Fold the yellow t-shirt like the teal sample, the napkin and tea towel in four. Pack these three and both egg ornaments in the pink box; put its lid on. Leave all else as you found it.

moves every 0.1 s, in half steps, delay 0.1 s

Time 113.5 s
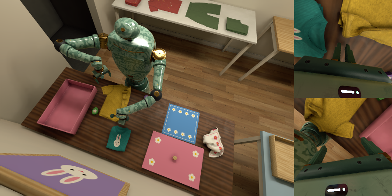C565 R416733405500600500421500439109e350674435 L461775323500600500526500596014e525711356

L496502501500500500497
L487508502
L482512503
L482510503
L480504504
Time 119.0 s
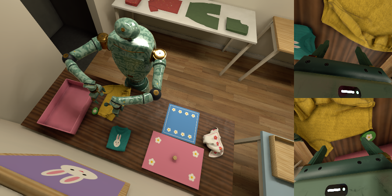C565 R409753368512599499466503406109e355696424 L449761340495600502530499595084e522706355

R487536433497470495500 L487508473501506504500
R487536433497470495500 L485510474499508502508
R488536431495470494500 L485510473499508502500
R488536431495470494500 L485508473499508504509
R488536431495470494500 L485508473499506504500
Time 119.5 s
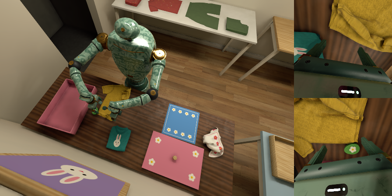C565 R405762350517599501493503400109e364705416 L445764333493600504537499593109e517708357

R490532438495472496500 L487508475501506504500
R493520462496484499500 L492504485
R498506487498494499500
L499498502498500499500
hold
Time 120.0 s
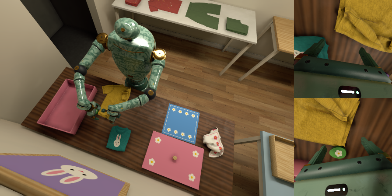C565 R403768339520598503509501400109e375710408 L442765329491599505540499592110e513709358

R498498501 L500500500500498500494
R488490507499504502500 L499496502500488500500
R478478512499508502500 L497492503500474500488
R471472514499508502500 L494488505499468498500
R473474515499508502500 L494490505499468498493
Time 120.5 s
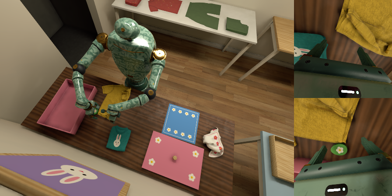C565 R400765341519598501505500400109e372708410 L442764329491600503528500596098e513709358

R474474515499508502500 L494490505501468498500
R474476515499508502500 L494492505501468498494
R474476515501510502500 L492492506501468498500
R474476515501510502500 L490492505501470498493
R477476514499508502500 L491494503501470498500
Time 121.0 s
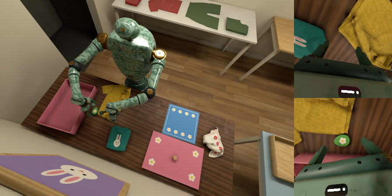C565 R393759345517599500497500400109e365705415 L440762330492600501499499600078e511706358

R479480514499508502500 L492496506499468498494
R479480514501508502500 L492496506498468499500
R478480516501508502500 L490496505500468500495
R481480515499508502500 L488498505502468501500
R480482517500510500500 L488498507502468501495
